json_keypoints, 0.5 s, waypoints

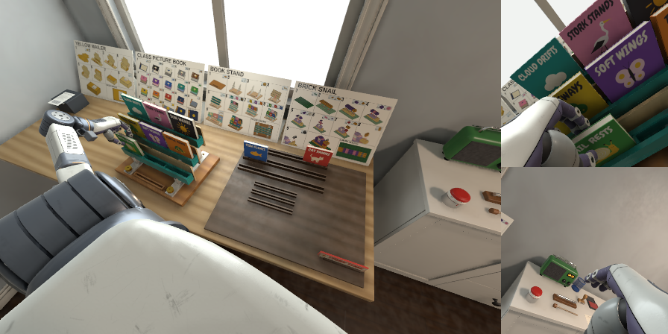R 501 -405 380, 53 0 -85, 85 0 53, 96, tips 15 -12 123, 21 106 124, 4 106 125, -13 107 122, -28 104 102. L 283 803 169, 18 1 -98, -97 -16 -18, 19, tips 15 -30 124, 24 -64 125, 6 -64 125, -10 -42 60, -22 -40 55. Base. Head 37 52. Camera 110 45 753, 49 36 -79, 60 -80 0
{"right": {"points": [437.8, -404.8, 481.3, 452.2, -405.1, 348.8, 550.6, -404.9, 410.3], "thumb": [15.0, -12.1, 123.0], "index": [21.1, 105.7, 124.2], "middle": [4.0, 106.4, 125.3], "ring": [-12.5, 106.8, 121.6], "little": [-28.1, 104.4, 102.2]}, "left": {"points": [261.7, 802.6, 286.7, 264.7, 800.4, 165.3, 302.3, 806.6, 172.2], "thumb": [14.6, -29.9, 123.9], "index": [23.5, -63.5, 125.4], "middle": [6.3, -63.8, 124.8], "ring": [-10.2, -42.3, 60.2], "little": [-21.5, -39.6, 55.1]}, "base": [0.0, 0.0, 0.000], "head": [0.638, 0.914]}

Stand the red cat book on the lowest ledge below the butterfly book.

{"right": {"points": [438.0, -404.6, 481.1, 452.3, -405.2, 348.6, 550.7, -404.8, 410.0], "thumb": [14.9, -12.0, 123.1], "index": [21.1, 105.6, 124.2], "middle": [3.9, 106.3, 125.3], "ring": [-12.6, 106.7, 121.6]}, "left": {"points": [264.9, 787.7, 403.9, 265.7, 785.2, 282.0, 307.7, 792.0, 289.8], "thumb": [14.6, -26.8, 123.9], "index": [23.5, -66.8, 125.4], "middle": [6.3, -66.7, 124.8], "ring": [-10.1, -41.1, 64.1], "little": [-20.8, -39.4, 59.0]}, "base": [0.1, 0.0, 0.000]}
